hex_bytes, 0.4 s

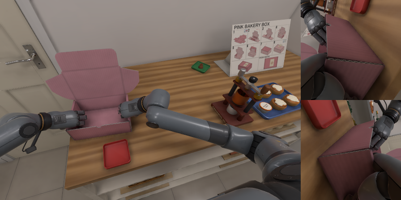R -102 530 406, -18 82 55, -97 -6 -23, 5, tips 15 36 122, 24 57 123, 6 57 123, -13 57 121. L -332 536 361, -9 82 57, -97 4 -22, 16, tips 17 -30 124, 25 -62 124, 6 -62 125, -14 -63 121. Base. Head -17 47. Camera 1420, 0 73 68, 100 0 0

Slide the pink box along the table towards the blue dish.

800800800800800800FFF7CE75483F80083280E80082081880081E805800800800800800800FD98027EE7FC800800800800800800800800800800800800800800
